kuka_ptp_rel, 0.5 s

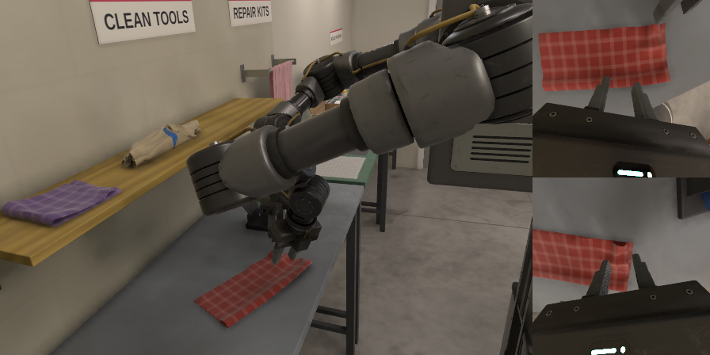R joints 74 17 -108 86 -60 -14 -19, 511 -118 77, 6 9 -99, -8 -99 -9, 37. L joints 67 7 -107 103 -65 -50 -41, 441 7 88, 39 -17 -90, -62 -77 -13, 37. Torso joints 941. Base. Camera 128 759 637, 38 -84 -38, -92 -38 -8

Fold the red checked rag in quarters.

R: PTP_REL {A1 -2.36, A2 -1.84, A3 1.63, A4 -5.38, A5 -2.62, A6 0.63, A7 9.82}
L: PTP_REL {A1 -7.46, A2 -10.95, A3 1.51, A4 -9.08, A5 -7.52, A6 -9.09, A7 20.67}
